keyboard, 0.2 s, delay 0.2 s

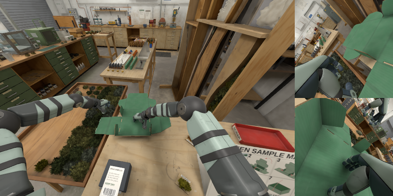R -64 651 418, 1 100 1, -87 0 49, 64, tips 13 3 105, 17 80 105, 3 79 105, -11 81 102. L -295 557 473, 1 100 3, -22 3 -97, 22, tips 13 -16 90, 13 -63 91, 5 -37 63, -8 -34 56. Base. Head 0 43. Camera 665, 0 68 73, 100 0 0

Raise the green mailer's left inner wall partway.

R> z5 L> a15 f12 s20 k6 q12 l2
